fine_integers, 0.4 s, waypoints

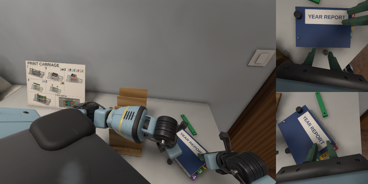R 516 -3 47, 36 41 -84, 74 -67 -1, 30. L 425 121 71, 28 -10 -95, -50 -87 -5, 42. Base. Head 40 38. Camera 120 55 620, 60 50 -62, 64 -77 0
51576,-333,4700,-25621,-11260,-7591,3037,42542,12123,7078,29729,-8021,4761,4173,0,0,0,6937,6702

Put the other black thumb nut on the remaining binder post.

51527,-362,4371,-25643,-11249,-7491,3035,40586,11079,5361,30005,-4749,5442,4173,2,-4,2,6934,6702
